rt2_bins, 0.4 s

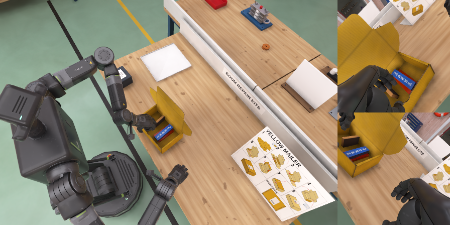R 414 -314 937, 0 4 -100, 90 43 2, 54, tips 15 13 124, 21 81 125, 4 82 126, -13 82 122, -27 84 109. L 393 -22 948, 0 1 -100, -98 17 0, 47, tips 15 -16 125, 21 -78 126, 4 -78 126, -13 -78 122, -28 -80 109. Base. Camera 269 -491 2060, 23 41 -89, 89 -46 1

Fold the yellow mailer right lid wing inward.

0 128 128 128 128 128 128 111 128 128 128 128 128 128 128 128 128 128 128 128 128 128 128 128 128 128 128 128 128 128 128 128 128 128 128 128 128 128 128 128 128 128 128 128 128 152 72 160
